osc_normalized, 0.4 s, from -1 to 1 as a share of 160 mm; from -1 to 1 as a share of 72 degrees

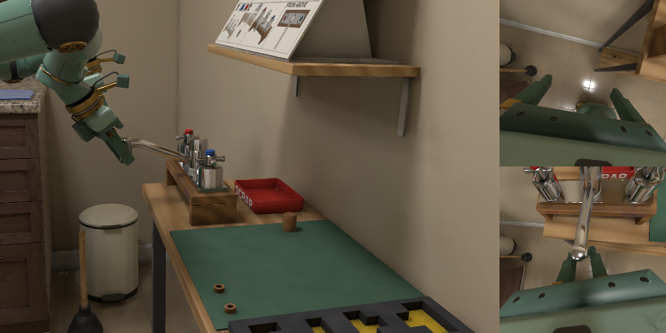R 484 -37 104, 54 18 -82, 31 -95 0, 25. L 473 308 119, 34 -1 -94, 0 -100 0, 110. Base. Camera 390 -1170 385, 30 92 -25, 95 -29 4

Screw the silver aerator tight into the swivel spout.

[0.005, -0.017, 0.001, -0.003, 0.004, 0.576, 0.99, 0.000, 0.000, 0.000, 0.000, 0.000, 0.000, -1.00, 0.000, 0.000, 0.000]
